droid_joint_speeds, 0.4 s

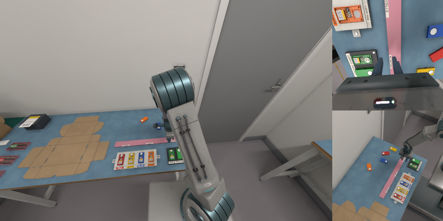R joints -37 30 -25 127 29 28 76, 438 104 61, 0 1 -100, 100 5 0, 26. Torso joints 537. Base. Camera 6 146 734, 73 -4 -68, -5 -100 0

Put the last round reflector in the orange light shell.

[0.57, 0.14, 0.04, -0.19, 0.01, 0.06, -0.50, 0.76, 0.000, 0.000, 0.000, 0.000]
